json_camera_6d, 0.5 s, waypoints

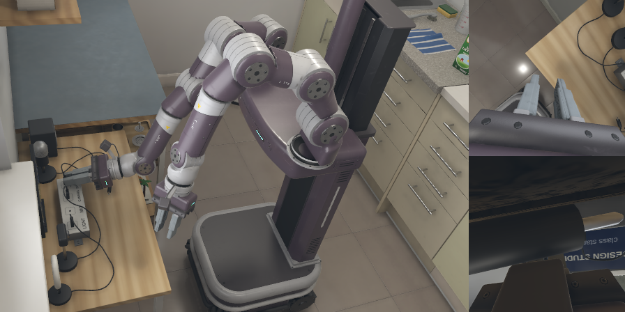R -483 67 1477, -97 22 -11, 23 71 -66, 10. L -172 184 1277, -29 84 46, -86 -44 26, 27. Base. Camera 1806, 15 -71 -69
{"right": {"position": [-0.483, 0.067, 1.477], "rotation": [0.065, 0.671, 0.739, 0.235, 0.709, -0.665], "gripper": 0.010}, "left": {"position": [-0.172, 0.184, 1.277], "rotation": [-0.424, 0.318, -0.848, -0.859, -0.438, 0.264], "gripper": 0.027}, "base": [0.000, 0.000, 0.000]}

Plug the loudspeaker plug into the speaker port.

{"right": {"position": [-0.481, 0.082, 1.495], "rotation": [0.130, 0.652, 0.747, 0.239, 0.711, -0.662], "gripper": 0.000}, "left": {"position": [-0.172, 0.184, 1.276], "rotation": [-0.424, 0.319, -0.848, -0.859, -0.437, 0.265], "gripper": 0.027}, "base": [0.000, 0.000, 0.000]}
